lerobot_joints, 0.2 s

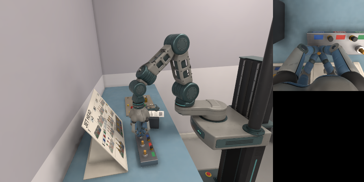R joints 8 -27 7 131 0 42 -31, 495 71 61, -1 0 -100, 64 76 0, 6, tips 0 -11 158, 13 0 157, 0 14 157, -13 0 157. Torso joints 593. Base. Camera 521 764 568, -2 -94 -35, -100 5 -6
{"j1.pos": 7.9, "j2.pos": -26.8, "j3.pos": 7.3, "j4.pos": 130.5, "j5.pos": -0.4, "j6.pos": 42.4, "j7.pos": -30.8, "grip.pos": 4, "thumb_x.pos": 0.0, "thumb_y.pos": -11.1, "thumb_z.pos": 157.5, "index_x.pos": 12.8, "index_y.pos": 0.0, "index_z.pos": 157.2, "middle_x.pos": 0.0, "middle_y.pos": 14.0, "middle_z.pos": 157.2, "ring_x.pos": -12.6, "ring_y.pos": 0.0, "ring_z.pos": 156.9, "t1.pos": 593.4, "forward.pos": 0.0, "left.pos": 0.0, "turn_left.pos": 0.0}

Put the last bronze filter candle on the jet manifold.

{"j1.pos": 7.9, "j2.pos": -26.7, "j3.pos": 7.9, "j4.pos": 130.7, "j5.pos": -0.4, "j6.pos": 41.7, "j7.pos": -30.8, "grip.pos": 0, "thumb_x.pos": 0.0, "thumb_y.pos": -0.6, "thumb_z.pos": 152.1, "index_x.pos": -2.2, "index_y.pos": 2.0, "index_z.pos": 149.2, "middle_x.pos": 1.0, "middle_y.pos": -1.9, "middle_z.pos": 148.2, "ring_x.pos": 1.4, "ring_y.pos": 2.0, "ring_z.pos": 148.9, "t1.pos": 593.5, "forward.pos": 0.1, "left.pos": 0.0, "turn_left.pos": 0.0}
